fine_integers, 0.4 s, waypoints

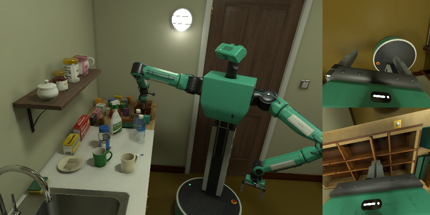R -42 -721 967, 0 0 -100, 90 43 0, 3. L 289 299 740, 0 0 -100, 0 -100 0, 110. Base. Camera 1565 221 1804, -83 -39 -41, -45 89 6
-4218,-72146,96705,-16750,-26559,-77,289,28922,29871,73970,-31398,1,32,11000,0,0,0

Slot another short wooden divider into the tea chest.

-4227,-72103,94486,-16660,-26615,3,0,28928,29851,73975,-31381,-1,47,11000,-4,-2,10
